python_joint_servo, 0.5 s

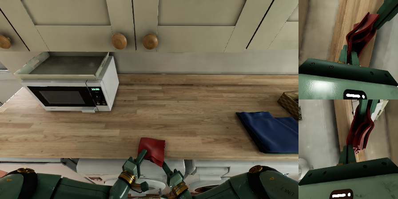R joints 34 22 -126 76 -46 -91 74, 310 -65 907, 86 50 -13, 11 7 99, 3. L joints 31 28 -107 94 -47 -73 54, 335 26 965, 85 -48 -21, -24 -1 -97, 9. Torso joints 543. Base. Head 0 46. Camera 99 0 1583, 70 0 -72, 0 -100 0
right.servo_j([0.585, 0.386, -2.191, 1.330, -0.800, -1.580, 1.293])
right.gripper.move(0.003)
left.servo_j([0.534, 0.493, -1.865, 1.641, -0.821, -1.277, 0.939])
left.gripper.move(0.009)
torso.move(0.543)
base.move(0.000, 0.000, 0.000)
head.move(0.001, 0.799)

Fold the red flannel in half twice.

right.servo_j([0.584, 0.390, -2.190, 1.328, -0.797, -1.579, 1.292])
right.gripper.move(0.001)
left.servo_j([0.530, 0.488, -1.878, 1.606, -0.866, -1.273, 0.974])
left.gripper.move(0.006)
